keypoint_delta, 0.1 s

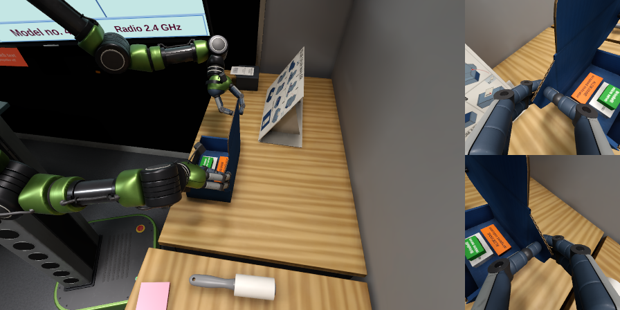R -23 574 447, 72 58 38, 61 -28 -74, 0, tips 0 -10 144, 12 5 146, -12 9 146. L 22 573 736, 58 58 -57, -80 29 -52, 0, tips 0 10 144, 12 -5 145, -12 -10 146. Base. Camera 750, 0 73 68, 100 0 0

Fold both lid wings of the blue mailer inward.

R466507516510498484503501489t500515493i500489494m500487494 L463507494515498512507501510t500486493i500510495m500511495 B500500500
